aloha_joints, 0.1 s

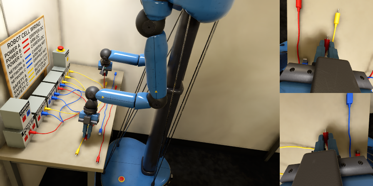R joints 1 -20 112 -24 -88 84, 320 -308 882, 6 -40 -91, -99 -10 -2, 12. L joints -5 -21 110 -24 -89 91, 307 288 866, 3 41 -91, 100 -7 0, 12. Torso joints 802. Base. Camera 123 1029 1711, -5 -81 -58, -99 -4 15
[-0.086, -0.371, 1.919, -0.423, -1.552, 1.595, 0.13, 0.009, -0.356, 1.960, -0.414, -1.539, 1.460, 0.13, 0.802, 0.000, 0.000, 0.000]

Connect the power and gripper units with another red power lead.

[-0.085, -0.364, 1.962, -0.419, -1.545, 1.454, 0.00, -0.074, -0.293, 1.980, -0.402, -1.577, 1.401, 0.00, 0.802, 0.000, 0.000, 0.000]
